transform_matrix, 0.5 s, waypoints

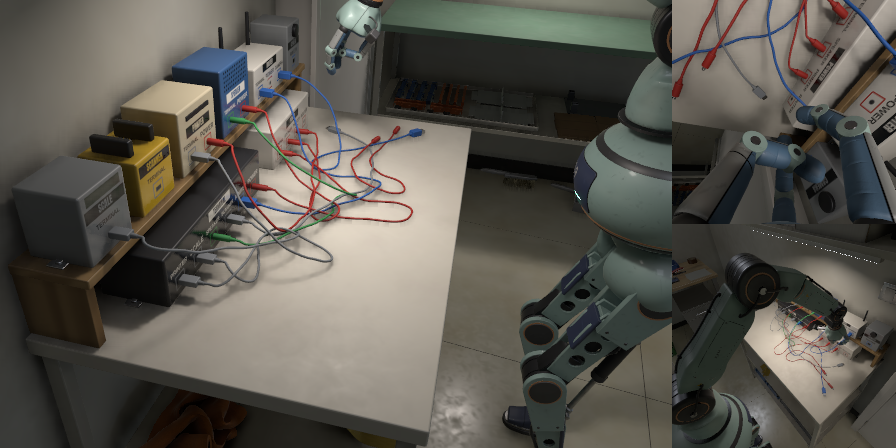R 609 -73 171, 33 0 -95, 95 -2 33, 34, tips 0 28 102, 20 11 147, -20 12 147. Base. Camera 337 1135 565, 18 -82 -54, -97 -24 4
matrix: 0.017 0.945 0.325 0.609 1.000 -0.016 -0.005 -0.073 0.001 0.325 -0.946 0.171; gripper: 0.034; thumb: 0.000 0.028 0.102; index: 0.020 0.011 0.147; middle: -0.020 0.012 0.147
base: 0.000 0.000 0.000

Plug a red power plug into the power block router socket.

matrix: 0.017 0.947 0.320 0.609 1.000 -0.016 -0.004 -0.072 0.001 0.320 -0.947 0.171; gripper: 0.054; index: 0.035 0.020 0.147; middle: -0.036 0.021 0.147
